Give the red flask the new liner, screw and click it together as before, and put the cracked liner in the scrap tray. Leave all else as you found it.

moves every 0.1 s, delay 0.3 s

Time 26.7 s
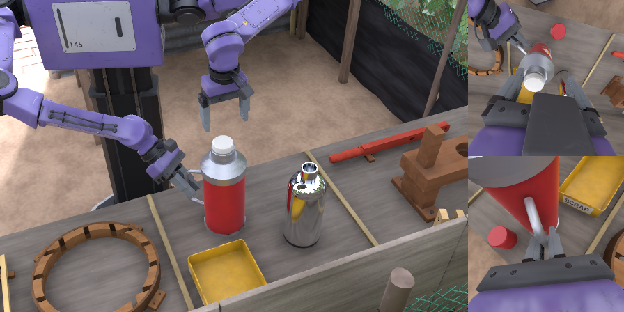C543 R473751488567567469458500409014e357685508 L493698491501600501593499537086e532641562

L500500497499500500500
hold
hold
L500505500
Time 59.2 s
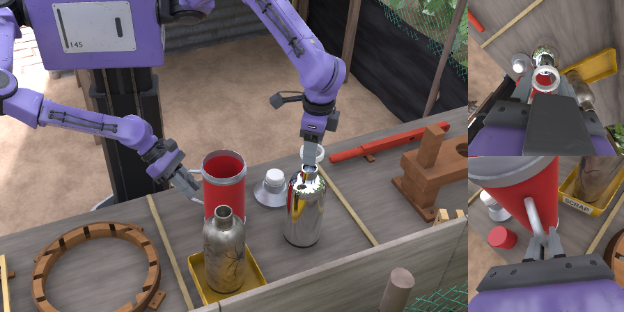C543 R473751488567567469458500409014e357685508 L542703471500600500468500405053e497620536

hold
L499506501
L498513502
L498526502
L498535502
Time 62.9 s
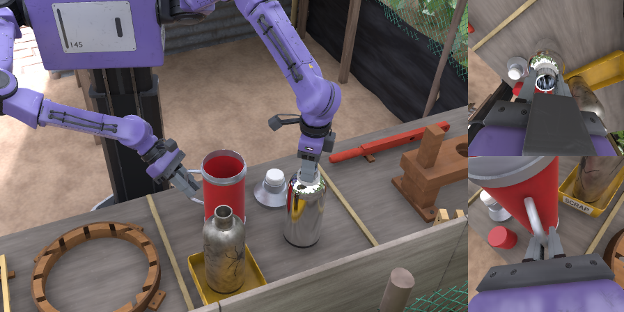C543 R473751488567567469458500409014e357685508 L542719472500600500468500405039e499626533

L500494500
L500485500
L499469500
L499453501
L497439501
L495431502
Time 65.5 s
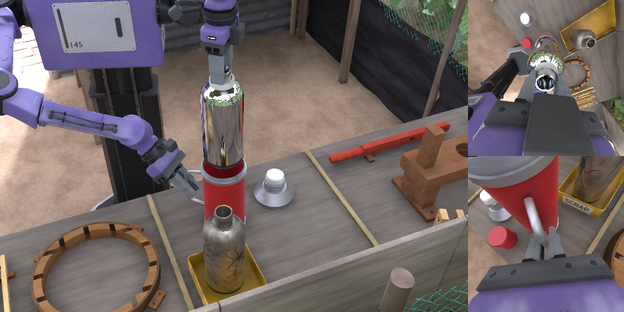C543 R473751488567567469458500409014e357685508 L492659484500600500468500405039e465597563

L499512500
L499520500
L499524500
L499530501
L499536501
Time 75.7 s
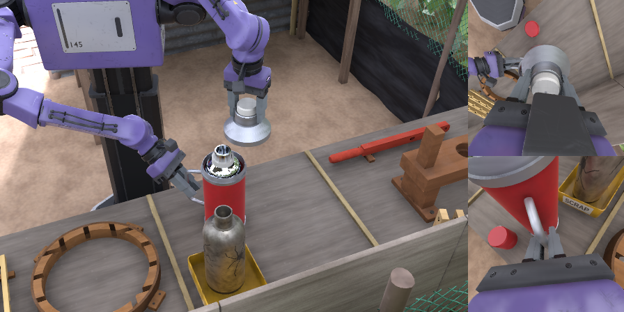C543 R473751488567567469458500409014e357685508 L502693492501600500592499460057e453604551

L491501494
hold
hold
hold
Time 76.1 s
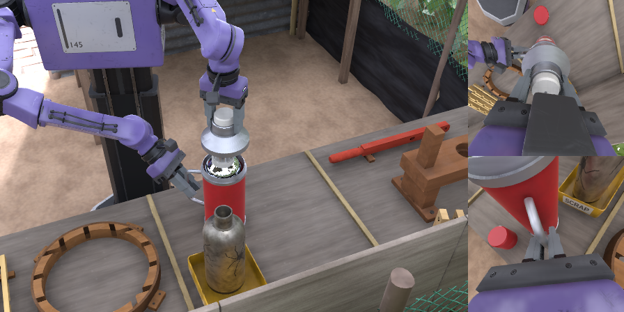C543 R473751488567567469458500409014e357685508 L492694485500600500592500460057e452604550

L500505500
L500512500e507500497
L500525500e512501493
L499534500e513504489
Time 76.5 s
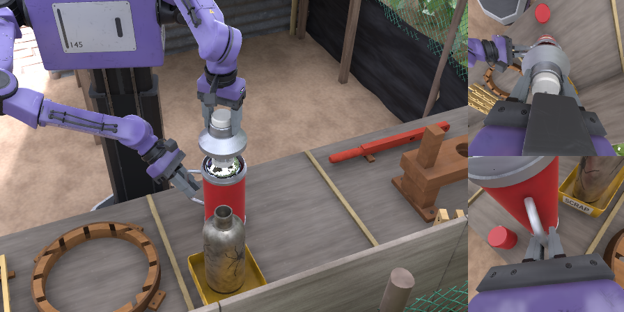C543 R473751488567567469458500409014e357685508 L492694484500600500592500460057e452605550

L499539501
L499537501
L499529501
L499521501
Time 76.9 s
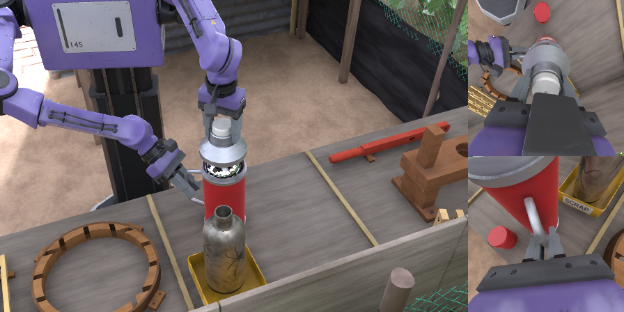C543 R473751488567567469458500409014e357685508 L492704484500600500592500460057e455606546

L500512500
L500507500
hold
hold
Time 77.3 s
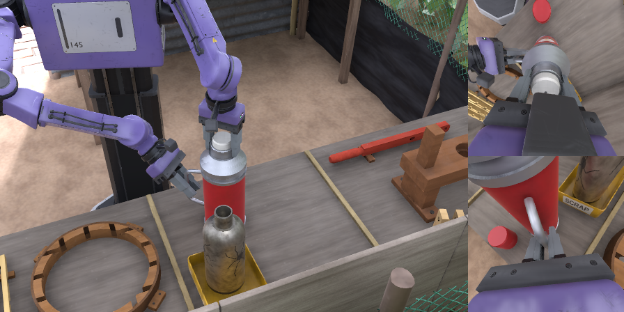C543 R473751488567567469458500409014e357685508 L492712484500600500592500460057e457608543

hold
L500502500500509500500
L500502500500519500500
L500502500500534500500
L500502500500545500500
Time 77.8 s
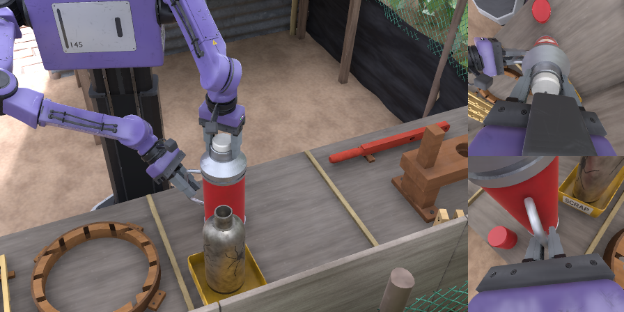C543 R473751488567567469458500409014e357685508 L492712484500600500591500458057e457608543

L500502500500557500500
L500502500500564500500
L500502500500569500500
L499502501500571501500
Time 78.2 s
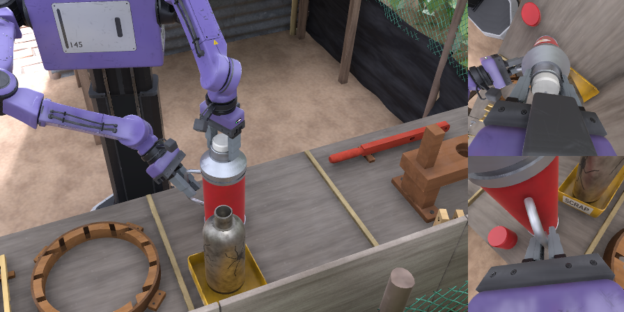C543 R473751488567567469458500409014e357685508 L492712484501600500565500424057e462606544

L499502501500571501500
L499502501500571501500
L499502501501572501500
L499502501501572500500
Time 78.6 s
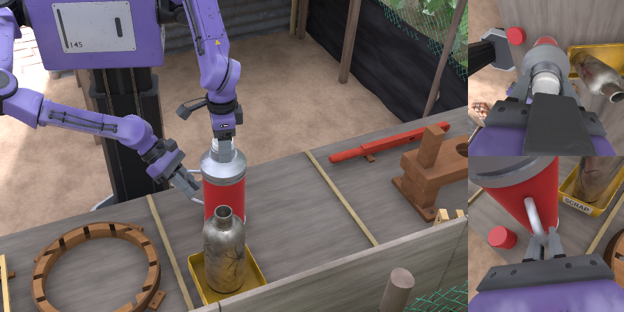C543 R473751488567567469458500409014e357685508 L492713484501600500495500400057e472605546

L500502501501572500500
L500502501501571500500e543508508
L500502501501572500500
L500502501501572500500
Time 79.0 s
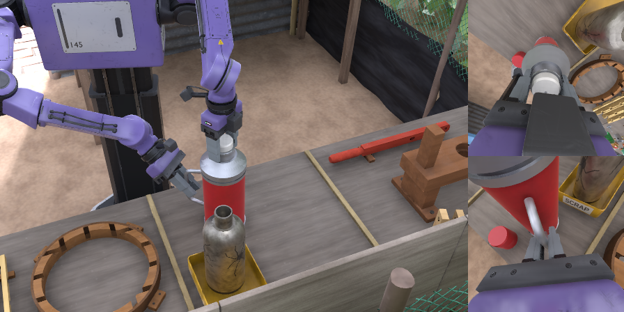C543 R473751488568567469458500409014e357685508 L492713484501600499426500433057e483605549

L500502501501572500500
L500502501501571500500
L500502501501571500500
L500502501501571500500e539523507
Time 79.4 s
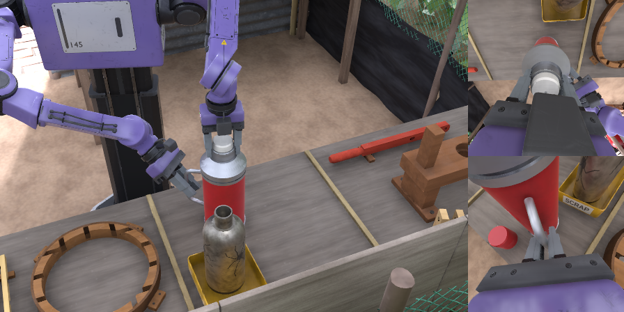C543 R473751488568567469459500409014e357685508 L492713484500600499400500505057e496608552

L500502501500572500500
L500502501500572500500
L500502501500572500500
L500502501500571500500
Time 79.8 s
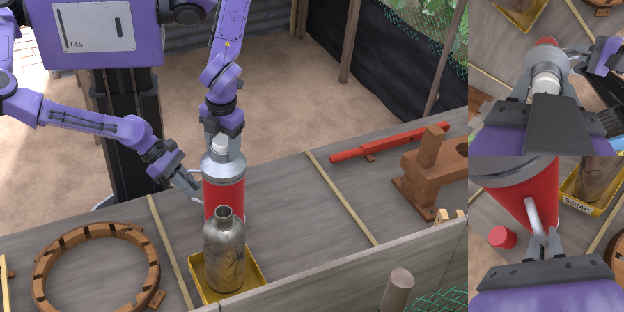C543 R473751488568567469459500409014e357685508 L492713484500600500432500573057e508614554

L500502501500572500500e530529504
L500502501500570500500
L500501501501564500500
L500501500501556500500
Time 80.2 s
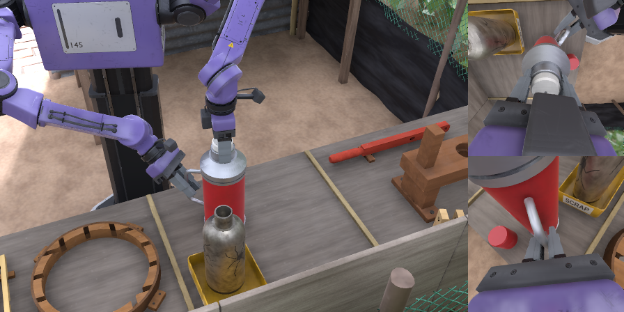C543 R473751488568567469459500409014e357685508 L492713484500600500504500600057e517622556

L500501500501543500500
L500500500501531500500
L500499501501520500500
L500499501501512500515e505508501
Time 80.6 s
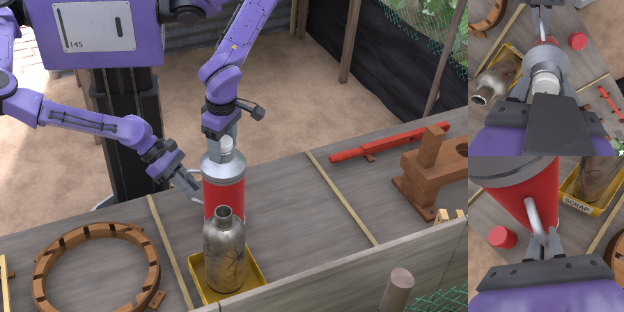C543 R473751488568567469458500409014e357685508 L492713484500600500563500578057e523629556

hold
L500500500500503500500
L501500500
L500500500500499500500
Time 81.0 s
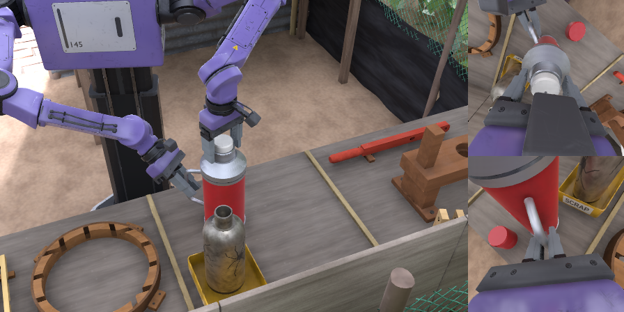C543 R473751488568567469459500409014e357685508 L491713484500600500576500565072e525631557

L500500500500492500500
L500499500500483500500
L500499500500469500500
L500500500500456500500
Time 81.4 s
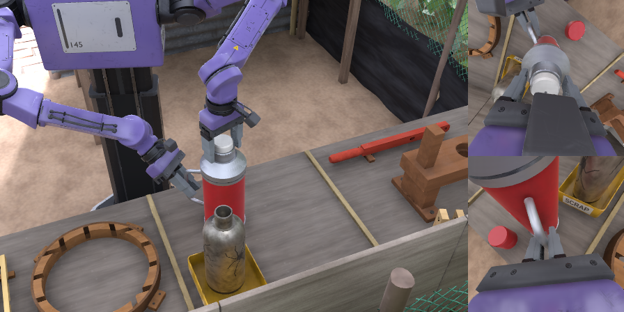C543 R473751488568567469459500409014e357685508 L492713484500600500575500566072e525632557

L500500500500443500500
L500500500500435500500
L500500500500430500500e477475496
L500500500500427500500
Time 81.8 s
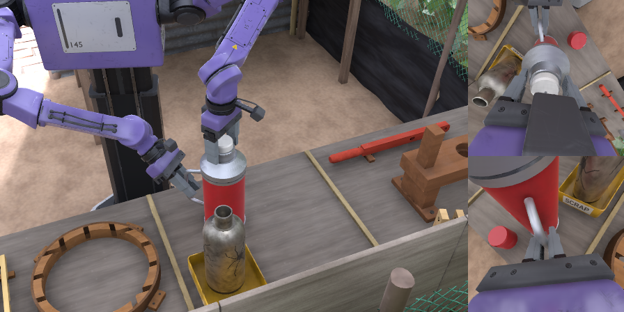C543 R473751488568567469459500409014e357685508 L492713484500600500542500591072e522627556

L501500500500427500500
L501500500500426500500
L501499500500426500500
L500499499500426500500e465478494
